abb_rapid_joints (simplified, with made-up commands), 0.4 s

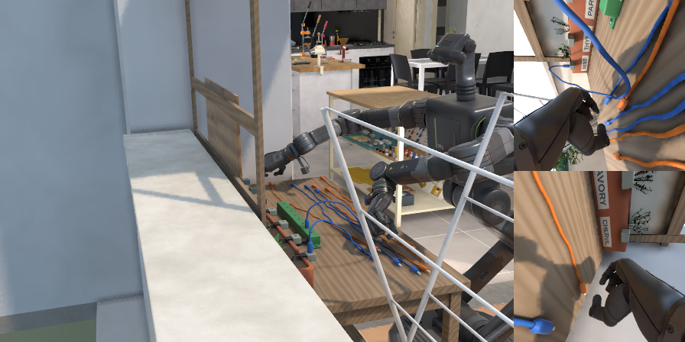R joints 79 54 -81 89 24 -77 28, 605 -449 45, -1 -71 -70, 100 1 -2, 11, tips 18 28 107, 17 65 108, 7 43 74, -10 41 66, -21 39 60. L joints 98 41 -111 112 41 -109 72, 480 310 43, -19 69 -70, -96 -27 -1, 11, tips 18 -28 106, 18 -65 108, 7 -43 74, -10 -41 66, -21 -39 59. Torso joints 218. Base. Camera 1185 1647 685, -23 -93 -27, -97 25 -4
T_ROB_R: MoveAbsJ [78.7,54.0,-81.3,88.9,24.2,-76.6,27.8], v10, fine, tool0;
T_ROB_R: g_MoveTo 11.2;
T_ROB_R: Set_thumb [17.8,28.1,106.6];
T_ROB_R: Set_index [17.4,65.3,107.7];
T_ROB_R: Set_middle [6.6,43.3,73.6];
T_ROB_R: Set_ring [-10.0,40.6,65.6];
T_ROB_R: Set_little [-21.1,39.3,59.7];
T_ROB_L: MoveAbsJ [98.0,40.9,-111.1,111.9,41.2,-109.2,71.5], v10, fine, tool0;
T_ROB_L: g_MoveTo 11.5;
T_ROB_L: Set_thumb [17.6,-27.9,106.1];
T_ROB_L: Set_index [17.6,-65.4,107.6];
T_ROB_L: Set_middle [6.5,-43.4,74.3];
T_ROB_L: Set_ring [-9.9,-40.6,65.8];
T_ROB_L: Set_little [-20.9,-39.1,59.2];
Set_torso [217.9];
Set_base [0.0,0.0,0.0];

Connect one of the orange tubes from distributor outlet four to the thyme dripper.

T_ROB_R: MoveAbsJ [77.0,54.1,-82.5,88.1,20.0,-75.8,29.6], v50, fine, tool0;
T_ROB_R: Set_thumb [18.2,28.2,106.6];
T_ROB_R: Set_middle [6.6,43.4,73.8];
T_ROB_R: Set_ring [-10.0,40.6,65.7];
T_ROB_R: Set_little [-20.8,39.3,59.7];
T_ROB_L: MoveAbsJ [96.9,39.4,-112.5,110.5,40.1,-110.0,70.9], v30, fine, tool0;
T_ROB_L: Set_thumb [18.2,-28.0,106.1];
T_ROB_L: Set_index [17.6,-65.3,107.6];
T_ROB_L: Set_middle [6.5,-43.6,73.7];
T_ROB_L: Set_ring [-10.0,-39.8,65.8];
T_ROB_L: Set_little [-21.4,-39.1,59.0];
Set_base [0.0,-0.1,0.0];
